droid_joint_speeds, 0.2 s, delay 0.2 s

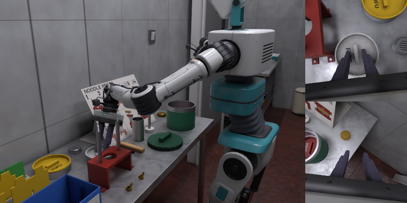R joints 54 72 -50 127 -104 74 18, 453 -253 207, 40 25 -88, 54 -84 0, 40. L joints 45 56 -56 91 47 -99 124, 450 463 40, -4 40 -91, 100 10 0, 32. Torso joints 392. Base. Camera -319 1171 564, 55 -78 -29, -82 -58 -1

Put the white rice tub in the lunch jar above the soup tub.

[0.00, 0.00, 0.00, 0.00, 0.00, 0.00, 0.00, 0.69, 0.00, 0.00, 0.00, 0.00, 0.00, 0.00, 0.00, 1.00, 0.000, 0.000, 0.000, 0.00]
